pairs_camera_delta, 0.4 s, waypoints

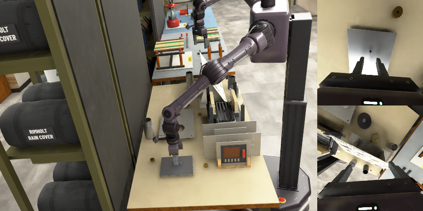R 290 -420 2069, 14 87 48, -48 -37 80, 110. L 90 285 1563, 14 86 48, 7 -49 87, 36. Base. Camera 1061, -14 -87 -48

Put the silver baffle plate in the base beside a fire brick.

R: position x=+0 y=+0 z=+0 rotation rx=-0.1 ry=+0.0 rz=+0.0 | L: position x=+1 y=+14 z=+8 rotation rx=+0.0 ry=+0.0 rz=+0.1 | base forward=+0 left=+0 turn_left=+0.0
